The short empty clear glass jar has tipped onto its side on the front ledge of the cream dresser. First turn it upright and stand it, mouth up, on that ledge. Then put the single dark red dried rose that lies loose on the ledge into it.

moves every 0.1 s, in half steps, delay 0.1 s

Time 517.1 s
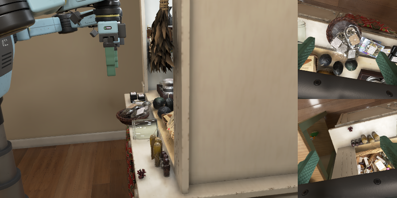C518 R472539438500600499488501599110e435497374 L459559559499600500488500599110e398513600

hold
L500500498
L502504494498500500500
L504512484492498498500
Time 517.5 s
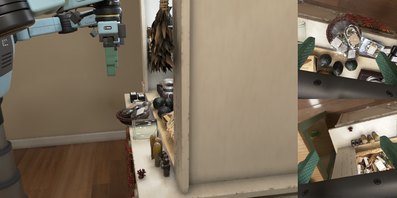C518 R472539438500600499488501599110e435497374 L459559558499600500488500599110e398513600

L506520472488496498500
L507524462484494498500e506506496
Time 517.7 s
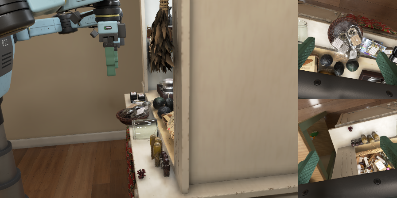C518 R472539438500600499488501599110e435497374 L459560557500600498487502599110e398514600

L509530450480492496500e504508498
L509534440474488496500e502510498
